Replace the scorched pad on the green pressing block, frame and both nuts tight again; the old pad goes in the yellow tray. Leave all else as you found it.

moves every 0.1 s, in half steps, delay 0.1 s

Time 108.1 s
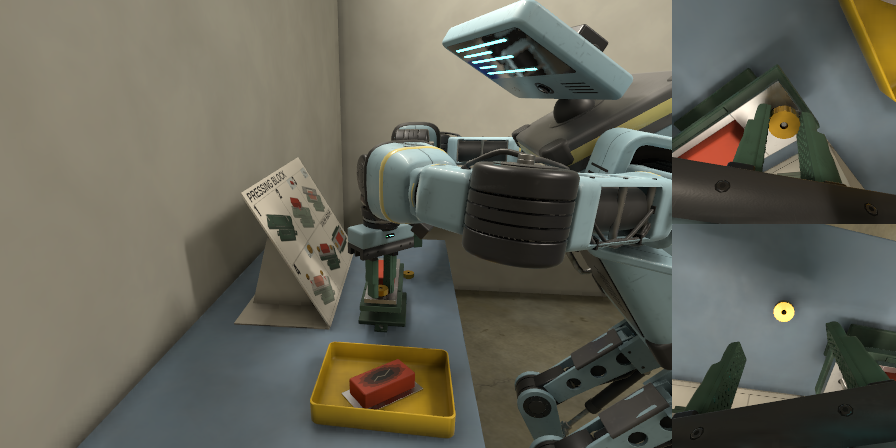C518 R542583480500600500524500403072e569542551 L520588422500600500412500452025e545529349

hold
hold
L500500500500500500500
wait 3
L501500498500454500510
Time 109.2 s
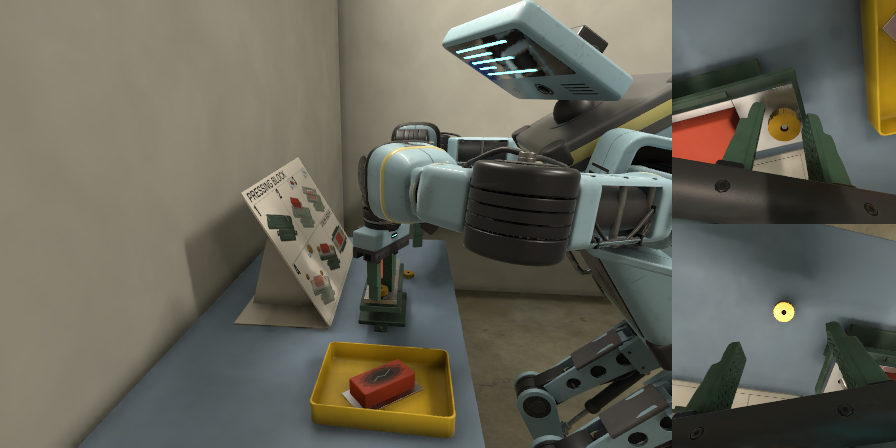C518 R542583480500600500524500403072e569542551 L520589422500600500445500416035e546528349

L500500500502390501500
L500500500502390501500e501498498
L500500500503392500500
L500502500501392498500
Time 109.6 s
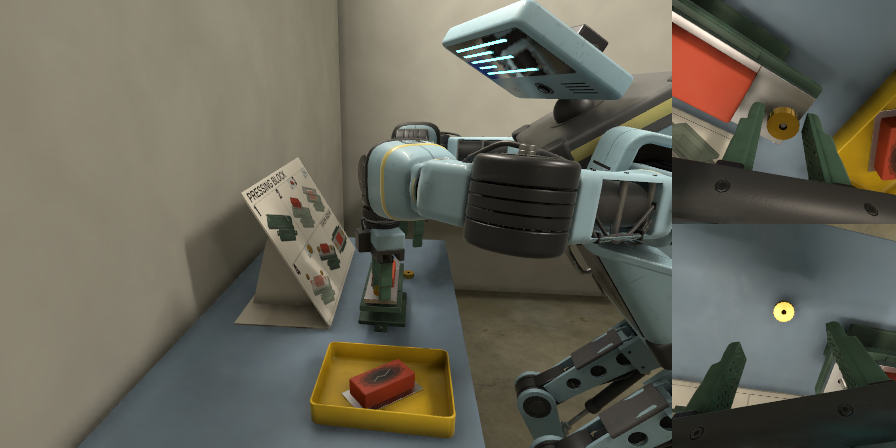C518 R542583480500600500524500403072e569542551 L520588422499600500526500403035e546527350

L500498500500390500500e501494498
L500500500502390501500
L498500499502392501500
L500500500500392500500e499494504
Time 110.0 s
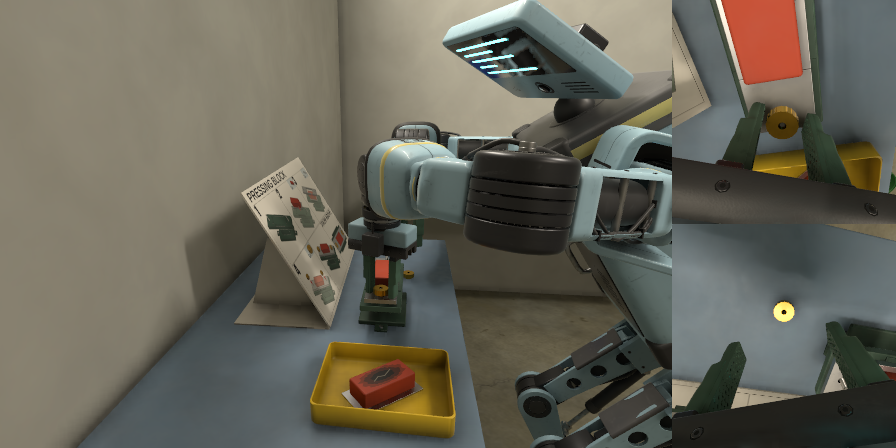C518 R542583480500600500524500403072e569541551 L520589422500600500589500454035e546526350

L499500502500392500500
L500500500502392501500e501500498
L500498500502390501500
L501500498500390500500
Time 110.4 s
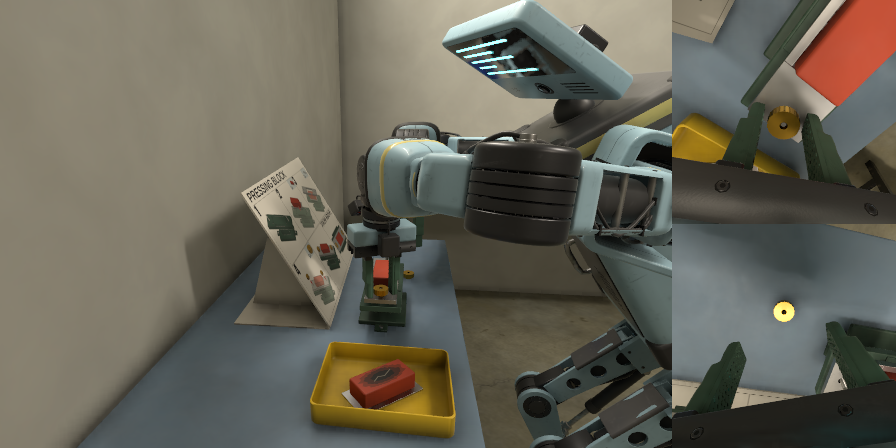C518 R542583480500600500524500403072e569542551 L520589422500600500594500535035e546525350

L500500500500392500500e500490503
L500500500502392501500
L500500500502390501500e501498498
L500500500500392500500
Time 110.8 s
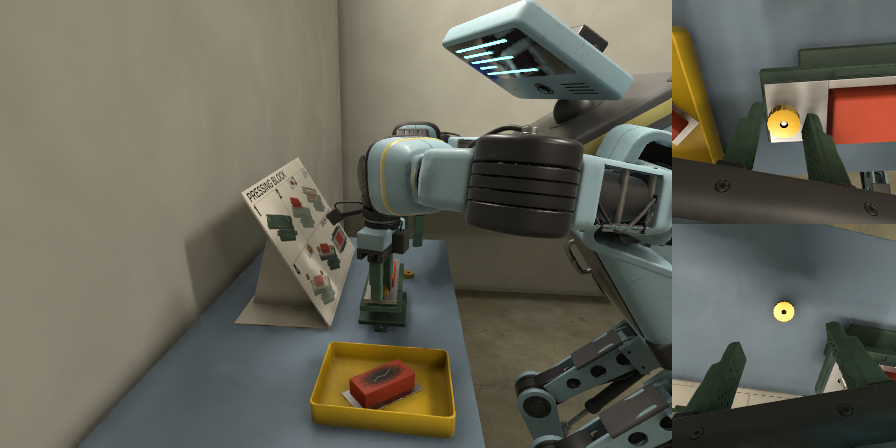C518 R542583480500600500524500403072e569542551 L520589422500600500546500589035e546523350

L500500500501392498500e500494503
L499500502502392501500
L500502500500390500500e500492503
L500498500502390501500
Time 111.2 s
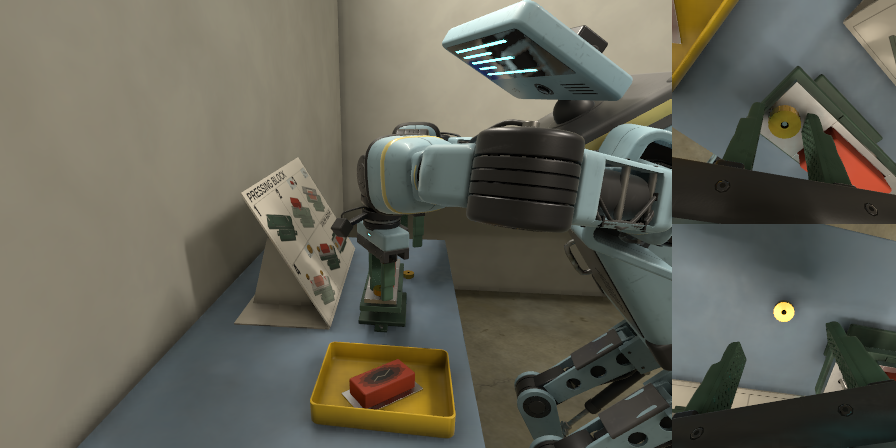C518 R542583480500600500524500403072e569542551 L520589422500600500456500590035e547521351

L500500500502392501500e502492501
L500500500500392500500
L500500500501396498500e499496504
R500500500 L500500500500432500500
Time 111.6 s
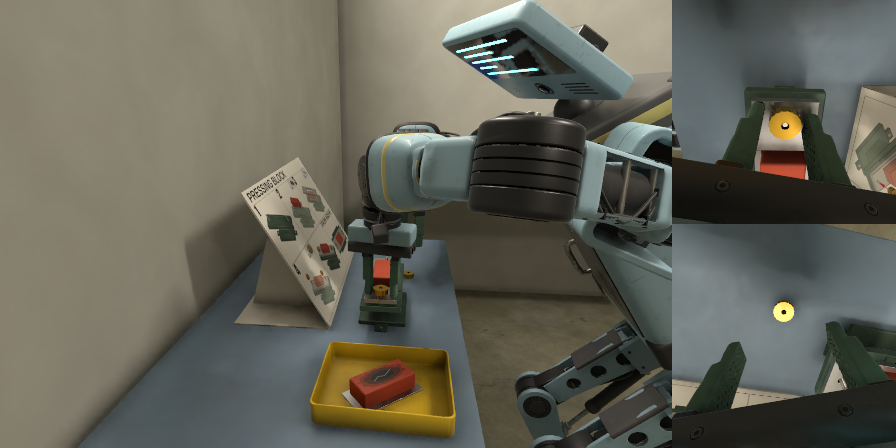C518 R542583480500600500524500403072e569542551 L520589422500600500404500527035e547519351

L500500500500476500500
hold
L500500500
L500500500500506500484
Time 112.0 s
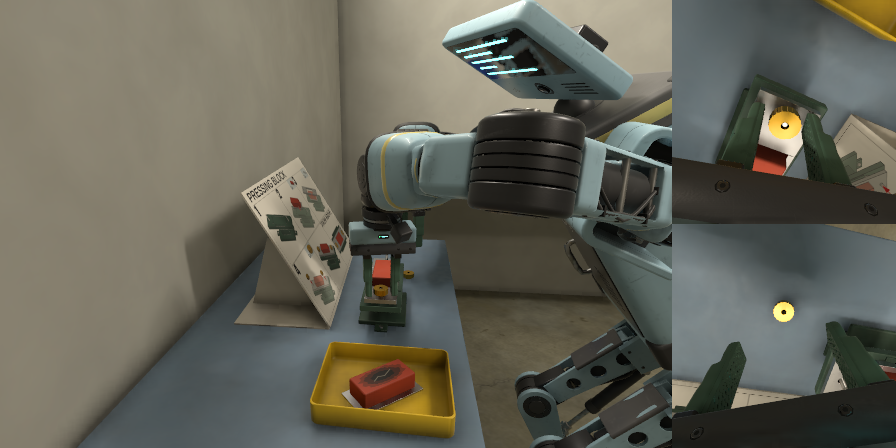C518 R542583480500600500524500403072e569542551 L520589422500600500400500497035e547519351

L500500500500542500500
L500500500500584500500e498510499
L501500498500606500500
L501500498498610499500e499512494
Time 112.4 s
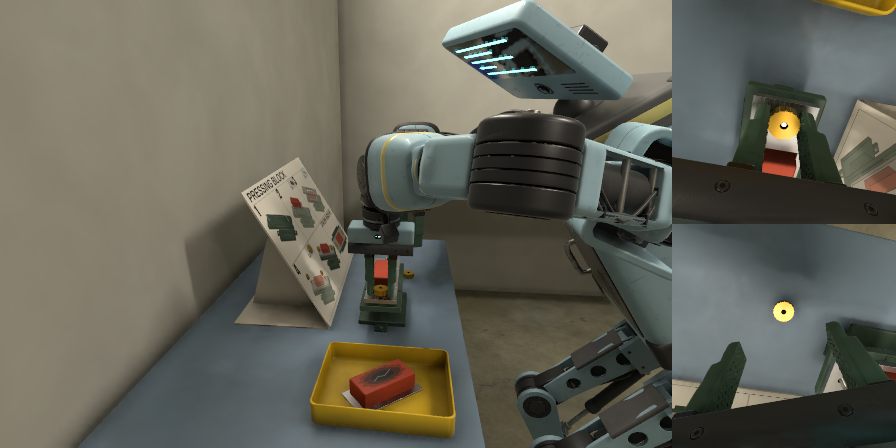C518 R542583480500600500524500403072e569542551 L520589422500600500402500520025e547520351

L501500498498608499500
L503500500498608499500
L503502500498610499500e497510500
L503502500498610499500
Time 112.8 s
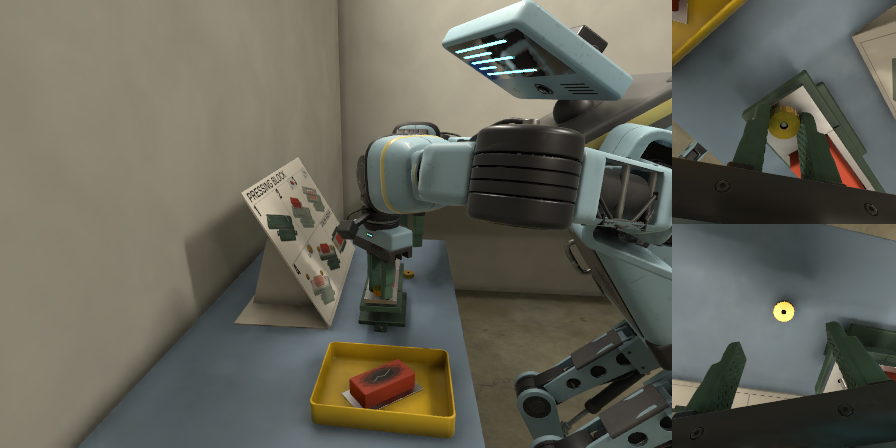C518 R542583480500600500524500403072e569542551 L520589422500600500458500591025e547521351

L501502498498608499500e498508499
L501502498498608499500
L501502498497608500500e498508499
L501502498497610500500
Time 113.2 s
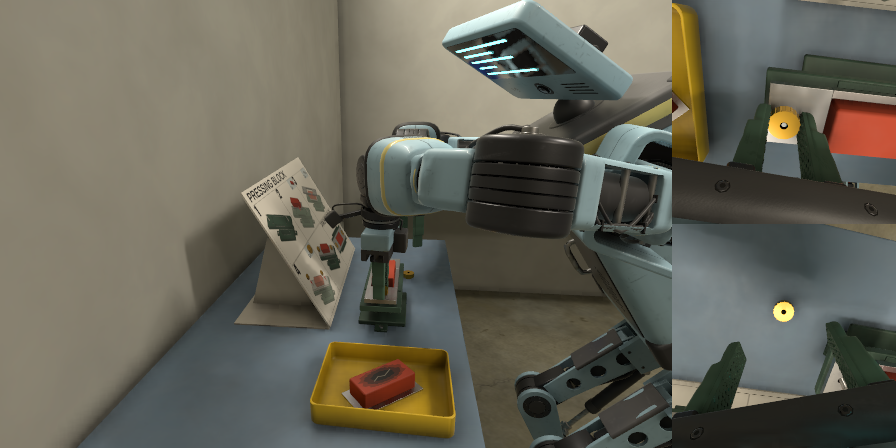C518 R542583480500600500524500403072e569542551 L520589422500600500539500592025e546523350

L501502498498610499500e498510499
L501502498498610499500
L501502498497608500500e498508499
L501502498497608500500
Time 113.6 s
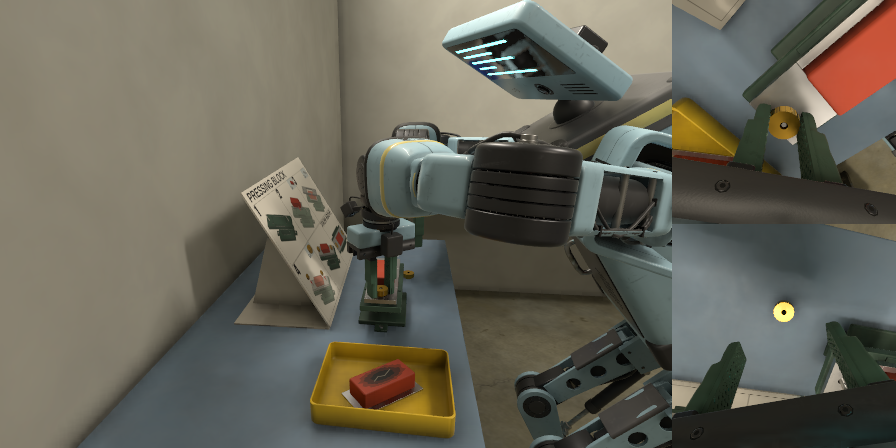C518 R542583480500600500524500403072e569542551 L520589422500600500595500533025e546525350

L501502498498608499500e498510499
L501502498498610499500
L501502498498610499500
L501502498498608499500e500508497
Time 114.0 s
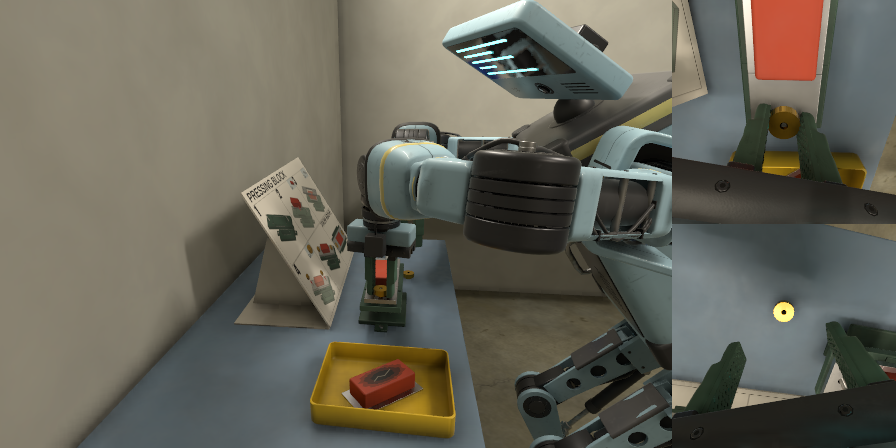C518 R542583480500600500524500403072e569542551 L520589422500600500588500452025e546526350

L501502498498608499500
L501502498498610499500e500508497
L501502498497610500500
L501502498497608500500e498506503
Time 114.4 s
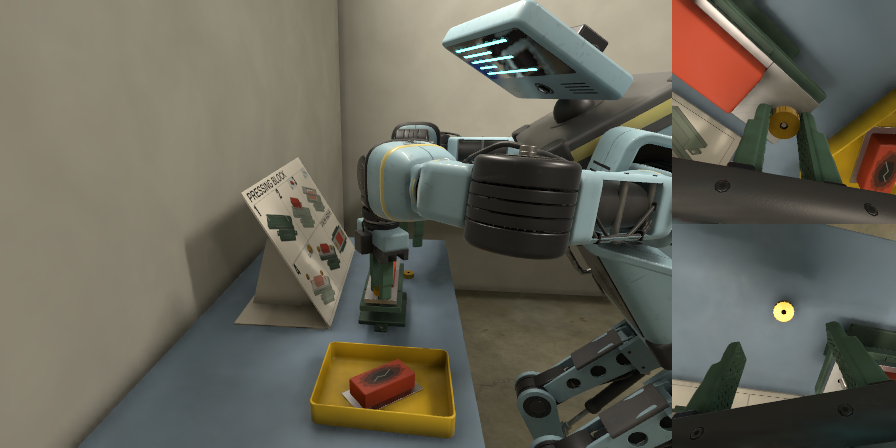C518 R542583480500600500524500403072e569542551 L520589422500600500533501406025e546528349

L501502498498608499500
L501502498498608499500e498506503
L501502498497610500500
L501502498497604500500e498504503
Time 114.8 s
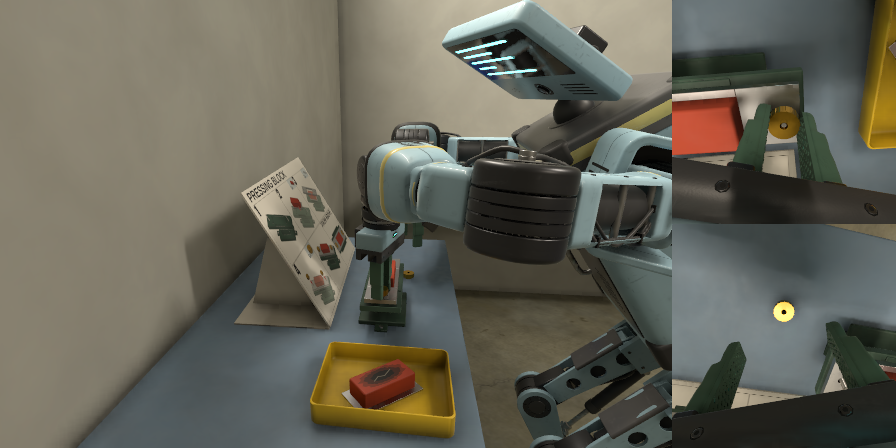C518 R542583480500600500524500403072e569542551 L520589422500600500444500417025e546529349

L501502498497566500500
L501502498498524499500
hold
L501502498500500500500
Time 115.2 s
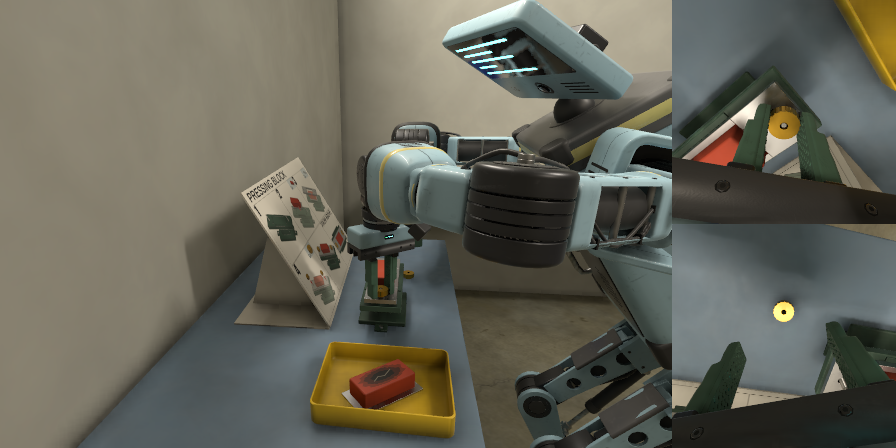C518 R542583480500600500524500403072e569541551 L520589422500600500410500456025e546529349

hold
L500500500500500500500
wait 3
L501500498500454500510
L501502498500410500509e501496498
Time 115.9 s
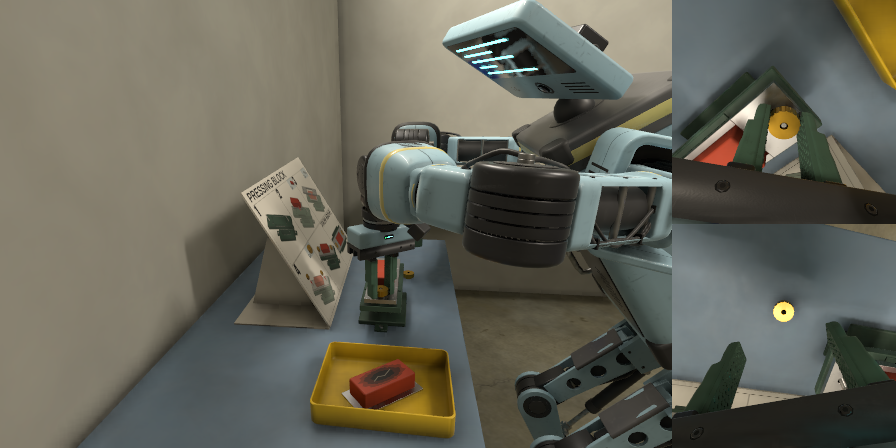C518 R542583480500600500524500403072e569541551 L520589422500600500410500456025e546529349

L500502500500394500500
L500500500500392500500e499500502
L500498503502392501500
L500500500502392501500
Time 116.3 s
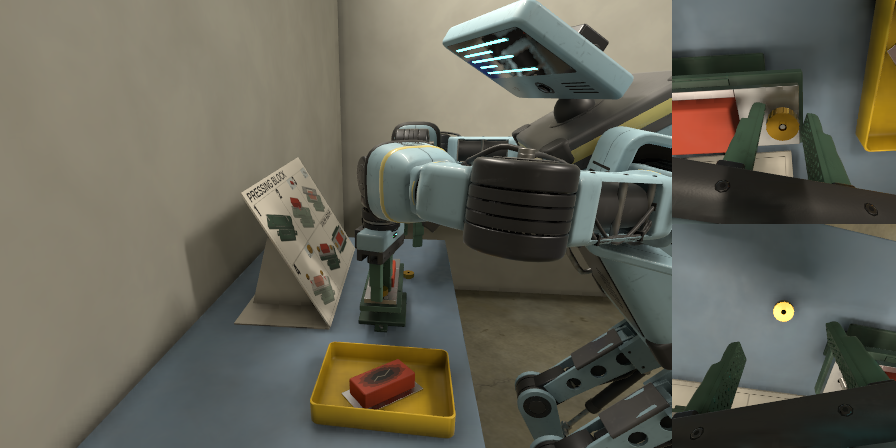C518 R542583480500600500524500403072e569541551 L520589422500600499464499407034e546528350

L500500500502390501500e501496498
L500500500501392498500
L500502500501392498500
L500500500502390501500e500496503
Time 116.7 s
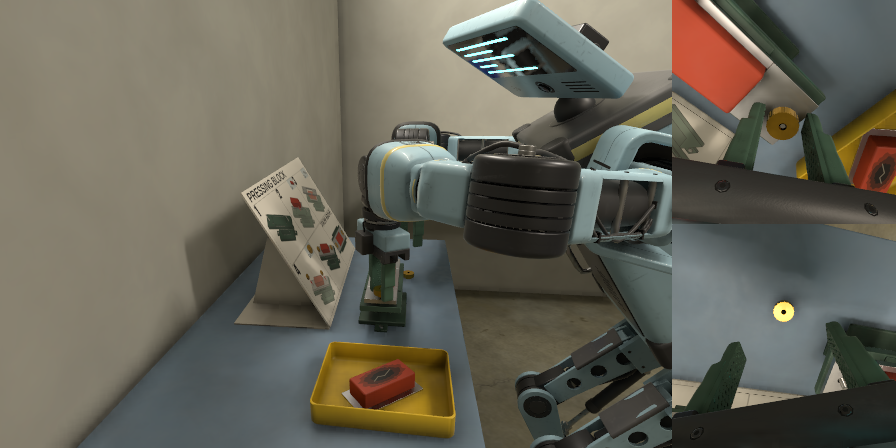C518 R542583480500600500524500403072e569541551 L520589422500600500536500407034e546527350

L500498500502392501500
L500498500500392500500e500498500
L500500500500392500500
L500502500502392501500
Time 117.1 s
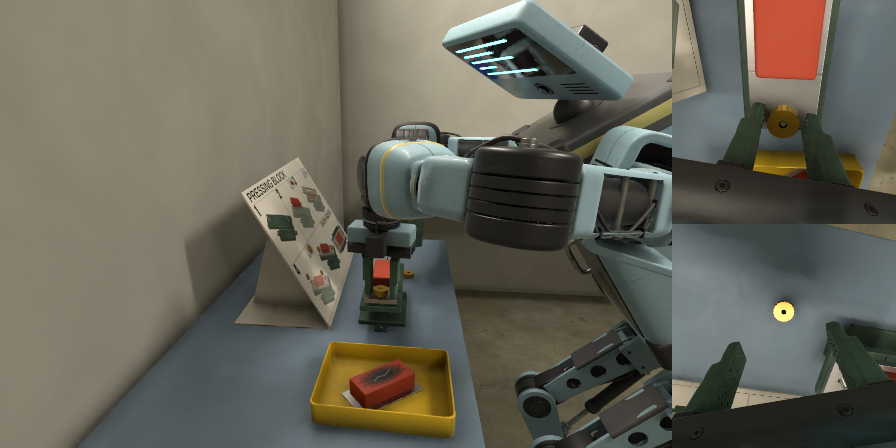C518 R542583480500600500524500403072e569541551 L520589422500600500596500474034e546526350

L500500500502390501500e502492501
L500500500500390500500
L500500500500392500500e500498500
L500500500502392501500
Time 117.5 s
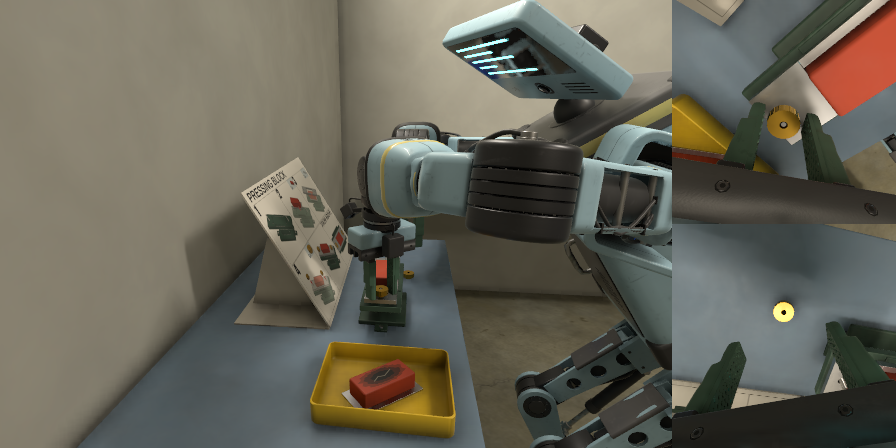C518 R542583480500600500524500403072e569542551 L520589422500600500584500554034e546524350

L500500500502390501500e501498498
L500498500500390500500
L500500500501392498500
L500500500502392501500e502492501
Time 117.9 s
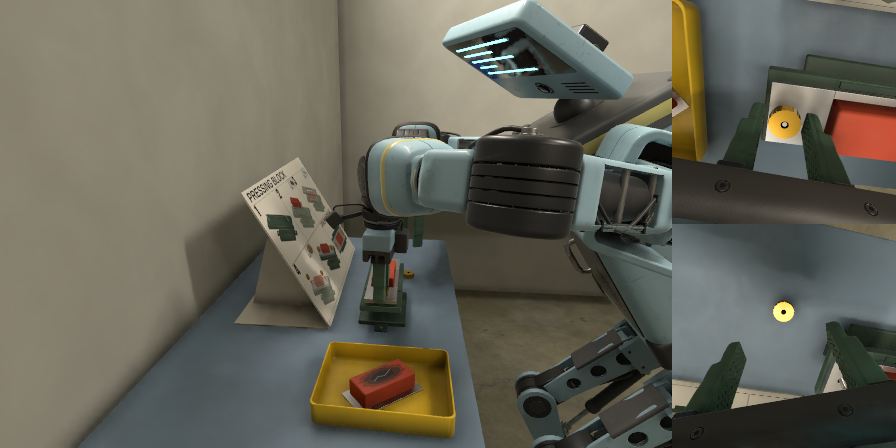C518 R542583480500600500524500403072e569542551 L520589422500600500526500596034e546523350

L500500500502392501500
L500500500500392500500e500492503
L500500500500390500500
L500500500500390500500e500492503
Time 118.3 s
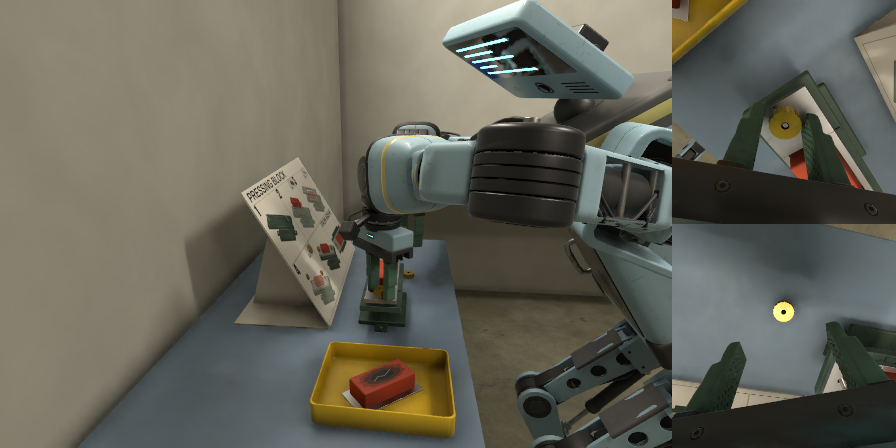C518 R542583480500600500524500403072e569541551 L520589422500600500438500579034e547521351

L500500500502392501500
L500500500502396501500e500496503
L500500500501432498500
L500500500501476498500
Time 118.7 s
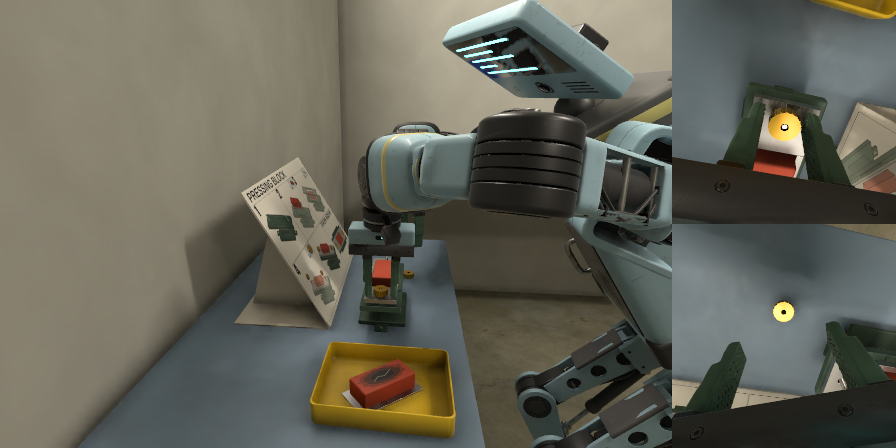C518 R542583480500600500524500403072e569542551 L520589422499600500400499508034e547519351

hold
hold
L500500500500548500485
L500500500499594502500e498508499
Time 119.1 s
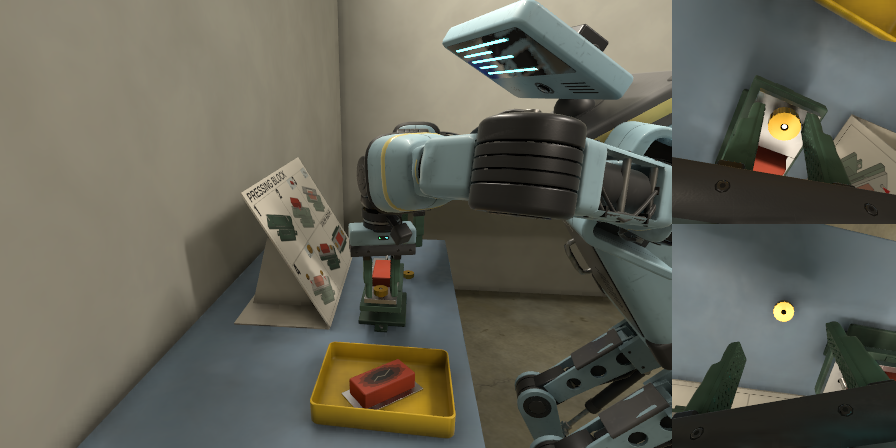C518 R542583480500600500524500403072e569542551 L520589422500600500400500497034e547519351

L502500501497608500500
L502500501498608499500e497510500
L502500501498608499500
L502500501498610499493e499510494
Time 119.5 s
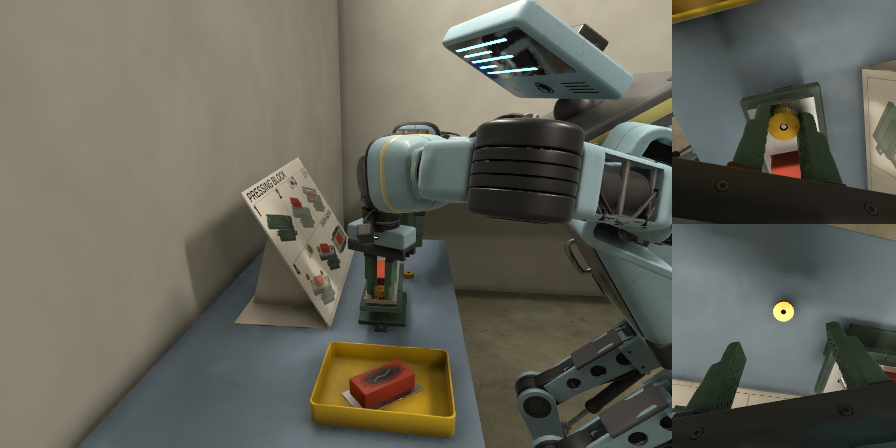C518 R542583480500600500524500403072e569542551 L520589422499600500419500559025e547520351

L503500500498610499504
L503500500498608499500
L503500500498610499500e498510499
L503500500498610499500
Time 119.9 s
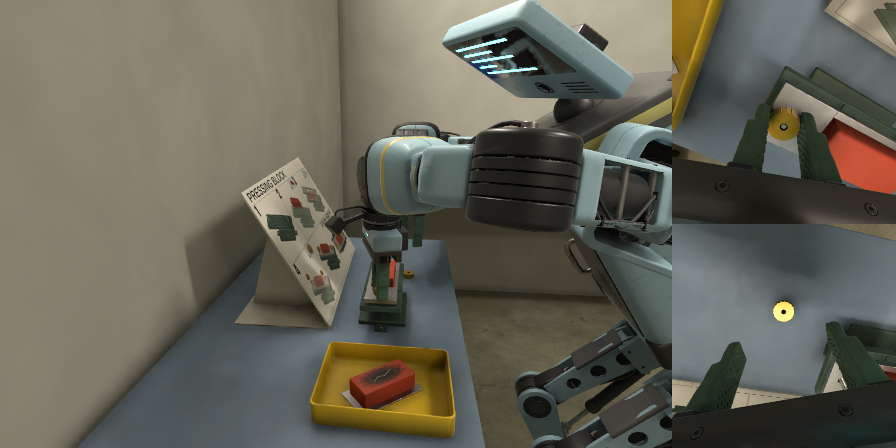C518 R542583480500600500524500403072e569541551 L520589422499600500490500599025e546522351

L503500500498608499500e497512500
L504502498498608499500
L504502498497610500500
L502502497497610500500e498510499
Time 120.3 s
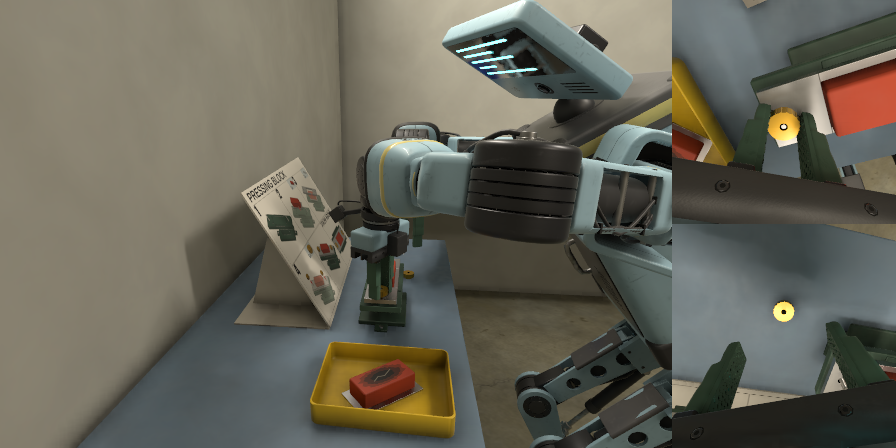C518 R542583480500600500524500403072e569542551 L520589422500600500567500574025e546524350

L502502497498608499500
L502502497498608499500
L502502497497610500500e499504502
L501502498497610500500
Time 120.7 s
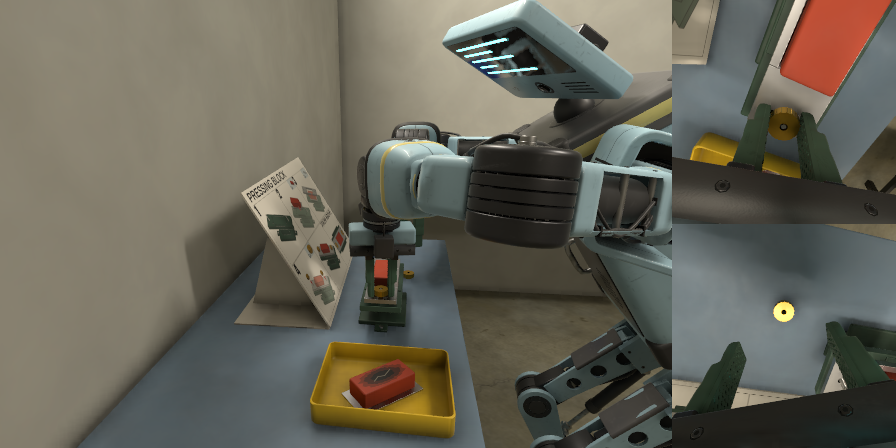C518 R542583480500600500524500403072e569541551 L520589422500600501600500490025e546525350

L501502498498610499500e498510499
L501502498498610499500
L500502497497608500500e500508497
L500502497497608500500
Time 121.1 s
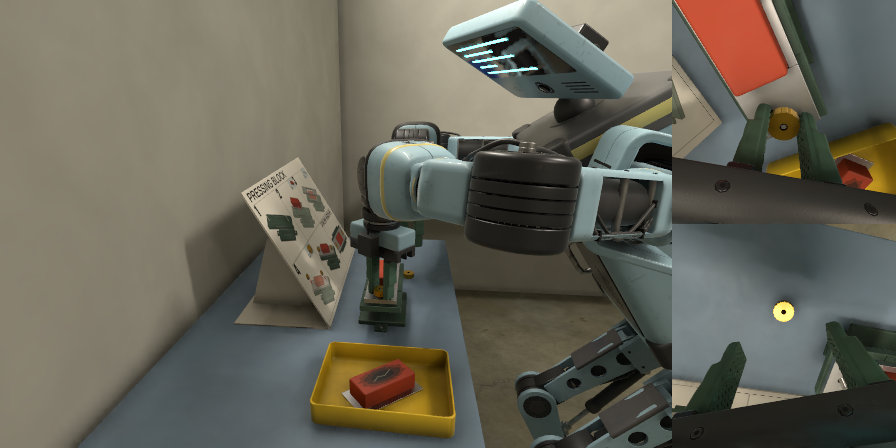C518 R542583480500600500524500403072e569541551 L520589422500600501559501419025e546526350

L500502497498608499500e498508503
L500502500498608499500
L500502500497610500500e498504503
L500502500497610500500
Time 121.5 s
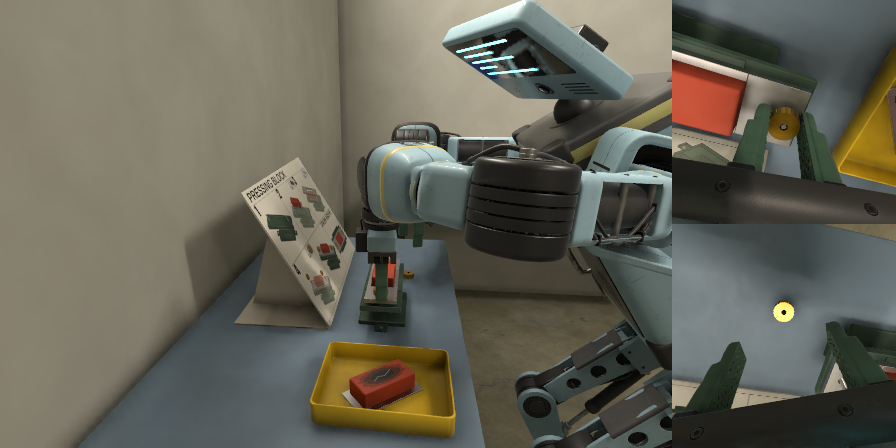C518 R542583480500600500524500403072e569542551 L520589422500600500480500402025e546528349

L500502500497608500500e498508499
L500502500498600499500
L500502500500562500500
L500502500500522500500
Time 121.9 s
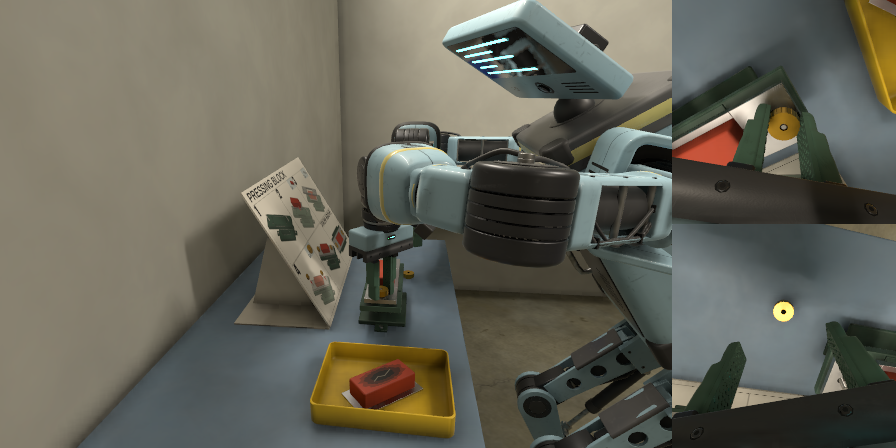C518 R542583480500600500524500403072e569541551 L520589422500600500415500447025e546529349

hold
hold
L502502501500456500510e499502502
L502500501500414500509
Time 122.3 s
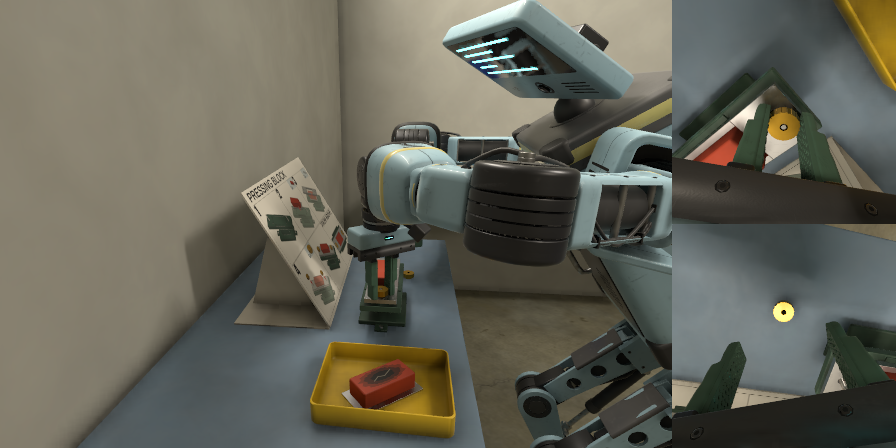C518 R542583480500600500524500403072e569541551 L520589422500600500410500456025e546529349

L500500500500400500500e500498500
L499500502500400500500
L500500500502400501500
L500500500502398501500e502496497
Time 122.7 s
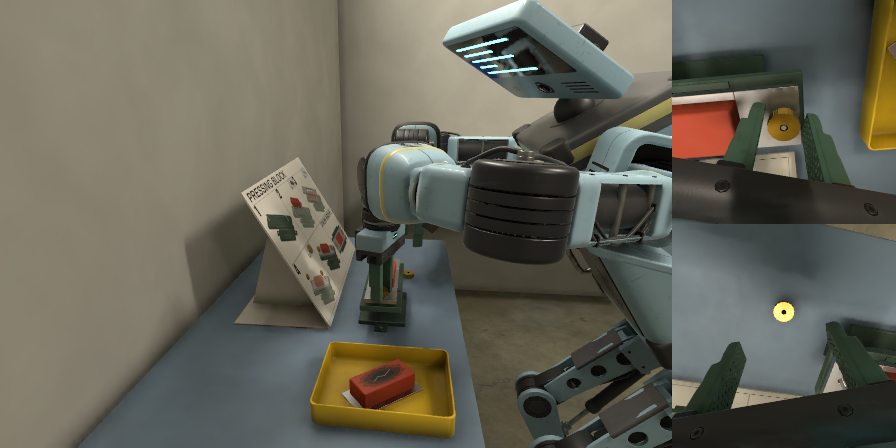C518 R542583480500600500524500403072e569541551 L520589422500600500460500408034e545528350

L500500500500400500500
L500500500500400500500e499500502
L500498500502400501500
L500500500502400501500
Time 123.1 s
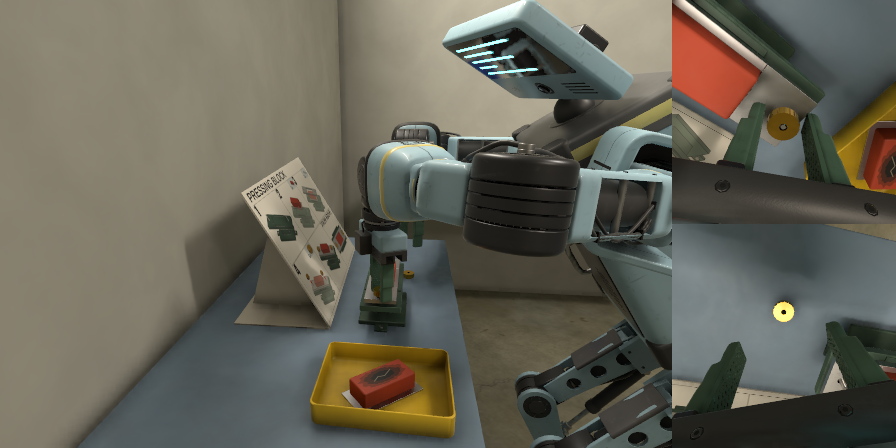C518 R542583480500600500524500403072e569541551 L520589422500600499536500407034e546527350

L500500500500400500500e501494498
L500500500501400498500
L500500500502400501500e501498498
L499498502502400501500
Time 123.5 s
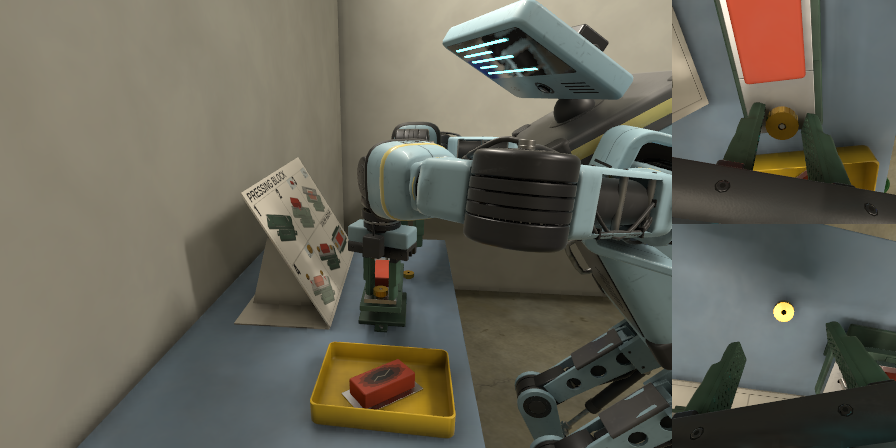C518 R542583480500600500524500403072e569542551 L520589422500600499586500449034e546526350

L500500500502400501500e501498498
L500500500500406500500
L500500500500442500500
hold
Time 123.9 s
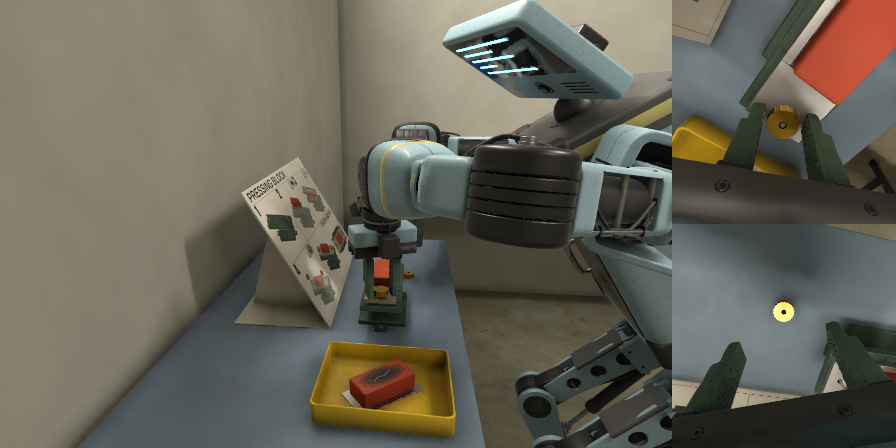C518 R542583480500600500524500403072e569541551 L520589422500600500595500531034e546525350

L500500500500498500500
hold
L500500500500508500485
L500500500500544500500
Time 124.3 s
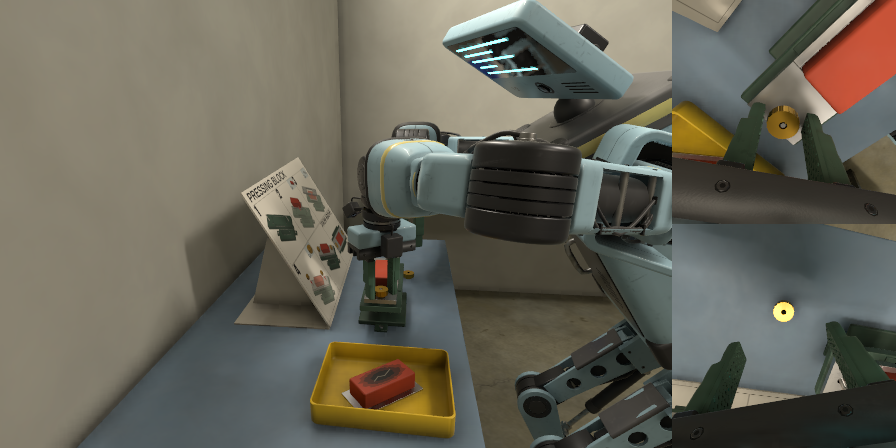C518 R542583480500600500524500403072e569541551 L520589422500600500592500539034e546524350

L500500500500582500500e500508497
L501500498498598499500
L501500498498600499500e500508497
L501500498498600499494
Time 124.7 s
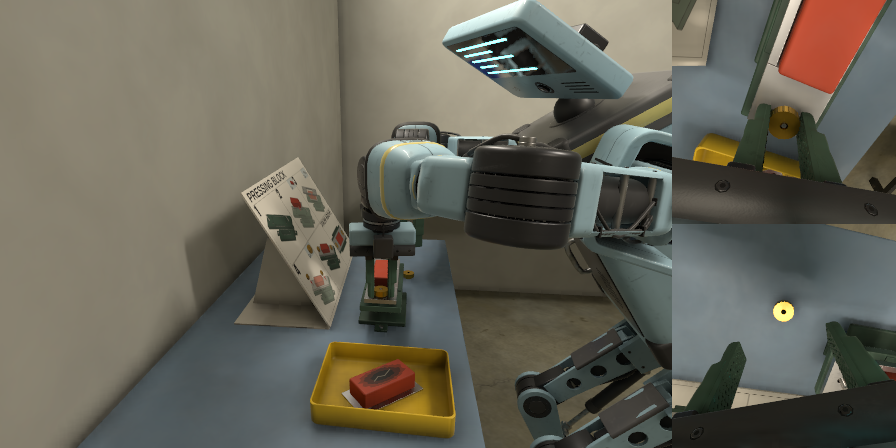C518 R542583480500600500524500403072e569541551 L520589422500600500599500488025e546525350

L501500498498602499500e500508497
L501500498498602499500
L501500498498600499500
L501500498498600499500e498506503
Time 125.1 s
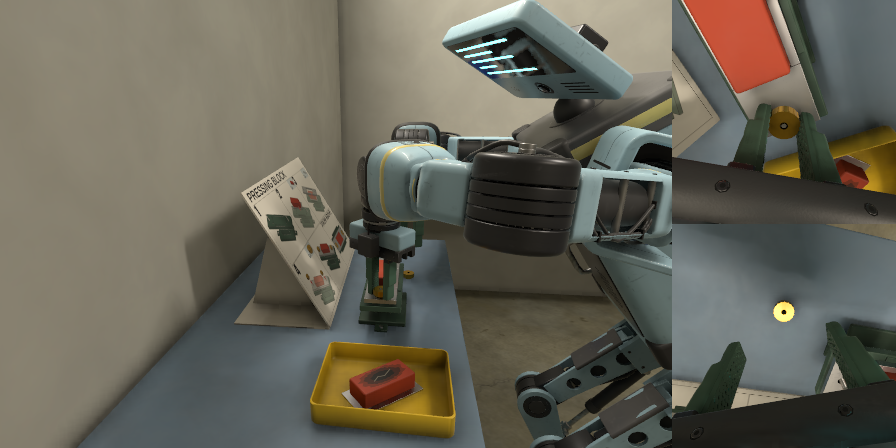C518 R542583480500600500524500403072e569542551 L520589422500600500563501422025e546527350

L501500498497602500500
L501500498497602500500e498506503
L501500498497602500500
L501500498498600499500e498506503
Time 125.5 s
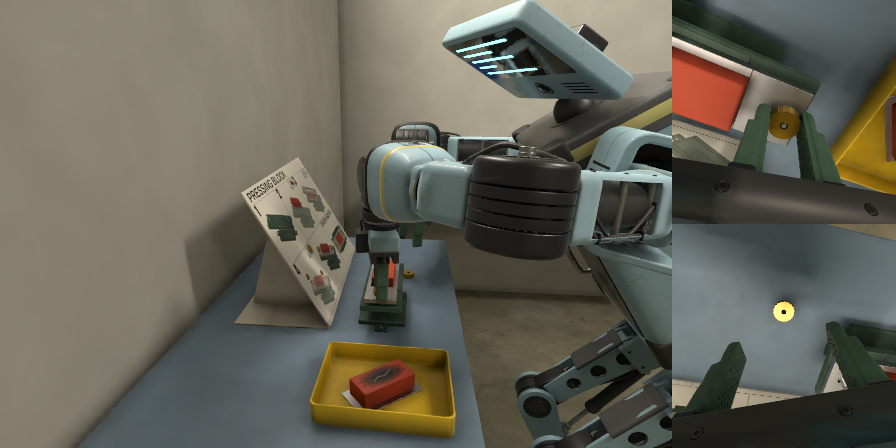C518 R542583480500600500524500403072e569542551 L520589422499600500490500401025e546528349

L501500498497600500500
L501500498497602500500e498504503
L501502498497594500500
L501500498497558500500
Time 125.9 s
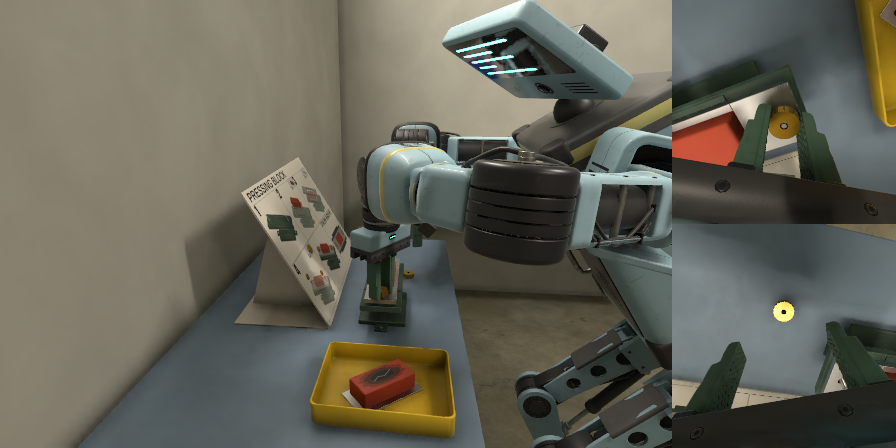C518 R542583480500600500524500403072e569541551 L520589422500600500423500436025e546529349

hold
hold
L501500498500500500500
hold
hold
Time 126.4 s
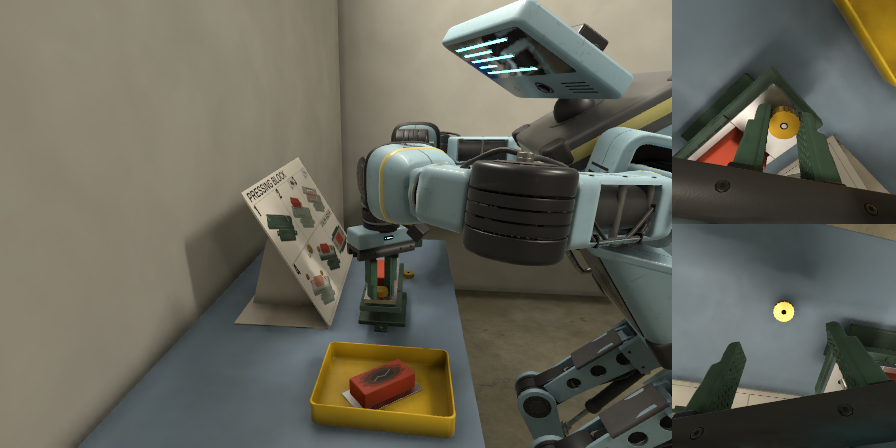C518 R542583480500600500524500403072e569541551 L520589422500600500409500458025e546529349

R500520500500488500470 L501500498500500500518
R502542501500476500500
R502556501501470498500 L501492498
R502560501500466500500 L500478500
